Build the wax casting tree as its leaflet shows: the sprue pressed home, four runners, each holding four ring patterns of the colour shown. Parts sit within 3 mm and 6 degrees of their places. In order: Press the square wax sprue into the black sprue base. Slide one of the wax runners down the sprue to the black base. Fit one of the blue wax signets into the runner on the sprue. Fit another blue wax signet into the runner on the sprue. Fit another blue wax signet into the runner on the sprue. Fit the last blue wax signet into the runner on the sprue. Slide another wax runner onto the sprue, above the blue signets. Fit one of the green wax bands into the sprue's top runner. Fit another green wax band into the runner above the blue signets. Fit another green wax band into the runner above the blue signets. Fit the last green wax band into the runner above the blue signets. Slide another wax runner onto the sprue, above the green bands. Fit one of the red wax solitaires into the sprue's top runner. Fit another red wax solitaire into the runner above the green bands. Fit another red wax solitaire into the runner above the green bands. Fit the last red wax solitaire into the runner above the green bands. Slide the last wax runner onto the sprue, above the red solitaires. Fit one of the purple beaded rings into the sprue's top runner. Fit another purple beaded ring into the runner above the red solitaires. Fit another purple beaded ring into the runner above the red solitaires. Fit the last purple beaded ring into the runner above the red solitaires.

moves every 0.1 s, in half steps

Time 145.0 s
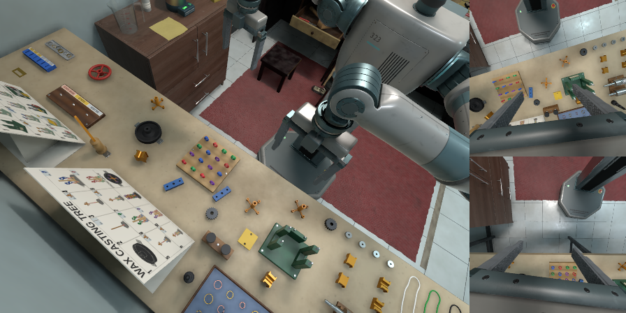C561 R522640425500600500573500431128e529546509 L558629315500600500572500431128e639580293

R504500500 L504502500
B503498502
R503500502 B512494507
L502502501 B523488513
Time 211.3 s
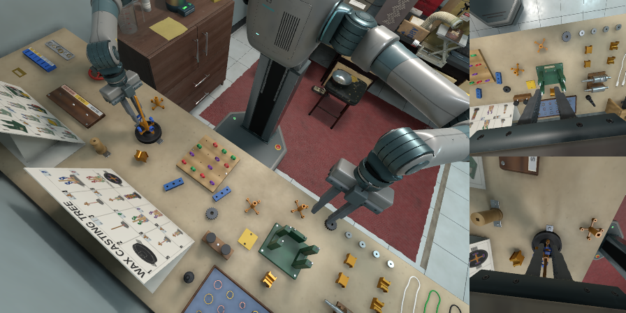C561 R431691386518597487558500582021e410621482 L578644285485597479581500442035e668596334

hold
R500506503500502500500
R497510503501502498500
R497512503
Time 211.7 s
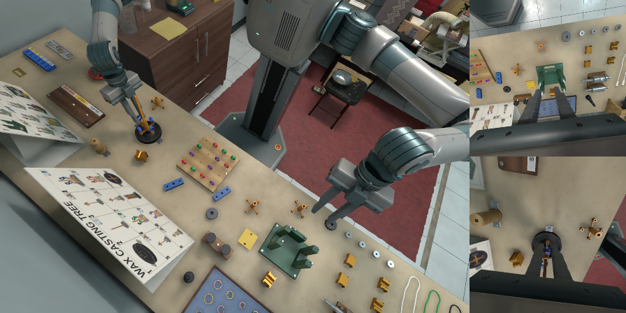C561 R430691386519597488558499581021e410621482 L578644285485597479581500442035e668596334

R497510503
R500508503
R500506503
R500506503
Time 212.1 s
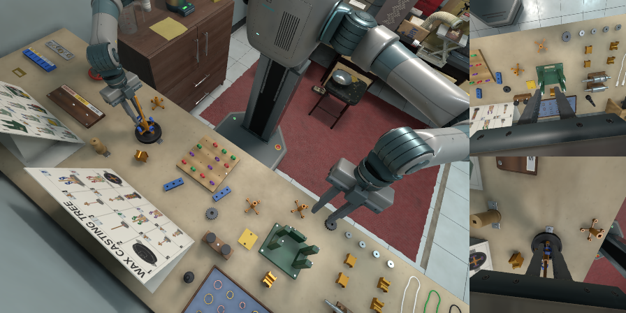C561 R430692386519597488558499581021e410622481 L578644285485597479581500442035e668596334

R500506503
R500508503
R500508503
R500510503
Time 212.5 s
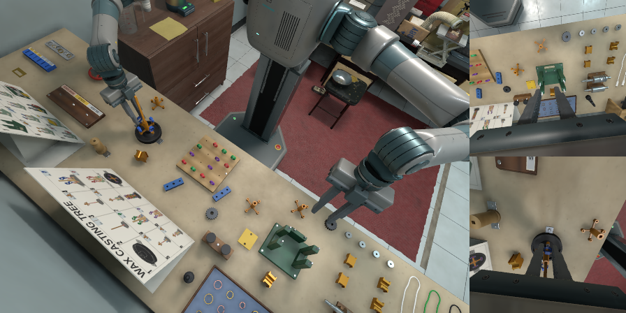C561 R430693386519597488558499581021e410622481 L578644285485597479581500442035e668596334

R499510504
R499508504
hold
hold
hold
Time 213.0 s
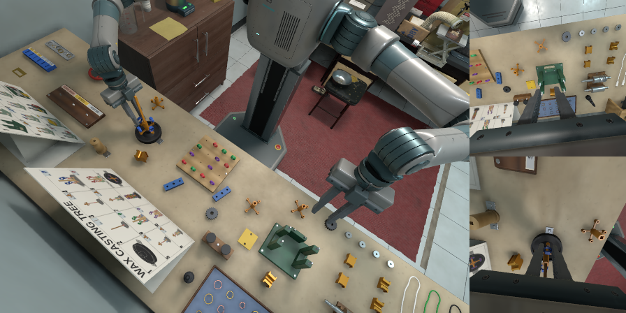C561 R430694386519597488558499581021e411623482 L578644285485597479581500442035e668596334

R500502503500500500514 L500500503500500500510
hold
R500502503
hold
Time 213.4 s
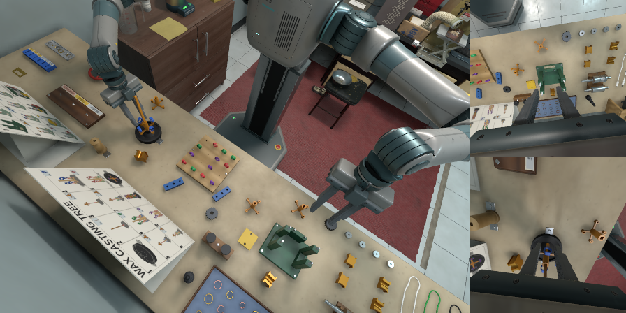C561 R430695386519597488559499581035e411623482 L578644285485597479581500442045e668596334

R499498504 L500504506500496500500
R486488514 L504522517497482503500
R468472528 L509544529493462505500
R452450541499490502500 L515570544488440505500
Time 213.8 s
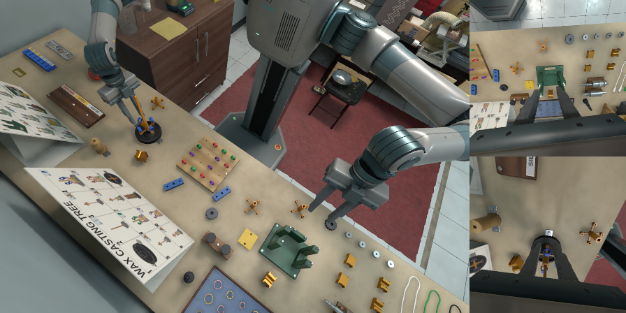C561 R427692388519597488558499581035e410622483 L579648288487596475588500452045e669597334

R443428551500476503500 L519588555485424505500
R438406558500456503500e492452509 L521600562483414504500
R435388561500438503500 L521606565483408504500
R438384560500426503500 L521608565483406501500e439536464
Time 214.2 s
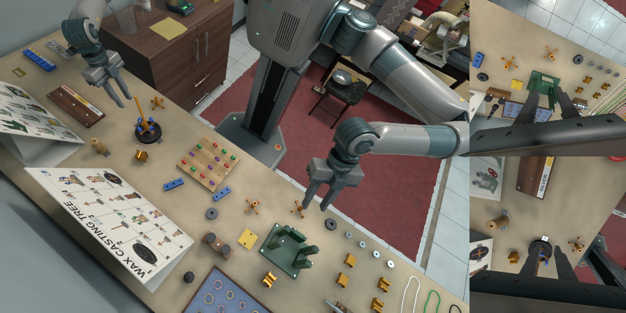C561 R417677397520598492537500593035e409615489 L582664297500593463600499497045e669602335

R441390560500416503500 L521608565482406500500
R449410557500404503500 L522606566481408497500
R455430553500392503500 L522604566483410496500
R461452549500384503500 L520590557485422493500
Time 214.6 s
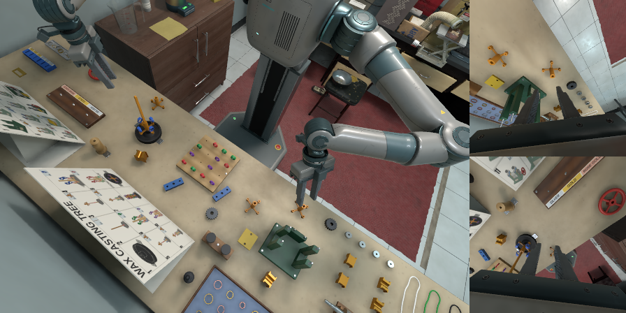C561 R408663405520598502485501599035e408607490 L585681307521589459589500546045e659609329

R465466544500382503500e502480457 L516572545488436492500
R469476539502380501500e501468459 L513546532493458496500
R472482536502380501500e504462464
R475486536500378503500e502460473
